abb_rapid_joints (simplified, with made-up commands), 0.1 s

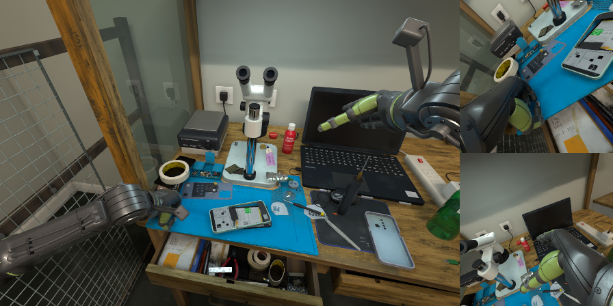R joints 78 44 -49 117 -132 87 -68, 549 -138 304, 45 62 -64, 80 -60 -1, 96, tips 15 -12 123, 21 106 124, 4 106 125, -13 107 122, -28 104 102. L joints 32 58 -43 127 35 -77 54, 439 240 -1, 1 -1 -100, -100 2 -1, 4, tips 17 -33 106, 18 -60 108, 6 -43 74, -10 -40 66, -22 -39 60. Torso joints 295. Camera 107 16 518, 78 14 -60, 18 -98 0
T_ROB_R: MoveAbsJ [78.3,44.4,-49.0,116.9,-131.7,87.1,-67.9], v10, fine, tool0;
T_ROB_R: g_MoveTo 96.0;
T_ROB_R: Set_thumb [14.9,-12.0,123.1];
T_ROB_R: Set_index [21.1,105.6,124.2];
T_ROB_R: Set_middle [3.9,106.3,125.3];
T_ROB_R: Set_ring [-12.6,106.7,121.6];
T_ROB_R: Set_little [-28.2,104.3,102.2];
T_ROB_L: MoveAbsJ [31.9,58.2,-43.0,126.6,34.8,-77.0,53.6], v10, fine, tool0;
T_ROB_L: g_MoveTo 3.9;
T_ROB_L: Set_thumb [17.4,-32.6,106.5];
T_ROB_L: Set_index [18.5,-59.7,107.7];
T_ROB_L: Set_middle [5.8,-43.4,74.2];
T_ROB_L: Set_ring [-9.9,-40.0,66.1];
T_ROB_L: Set_little [-21.6,-38.8,59.7];
Set_torso [295.1];

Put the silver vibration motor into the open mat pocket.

T_ROB_L: MoveAbsJ [31.8,58.1,-43.1,126.5,34.8,-77.0,53.6], v10, fine, tool0;
T_ROB_L: g_MoveTo 0.0;
T_ROB_L: Set_thumb [17.4,-35.6,106.5];
T_ROB_L: Set_index [18.5,-54.7,107.7];
T_ROB_L: Set_middle [5.7,-43.6,74.5];
T_ROB_L: Set_ring [-10.1,-40.0,65.9];
T_ROB_L: Set_little [-21.4,-38.7,59.7];
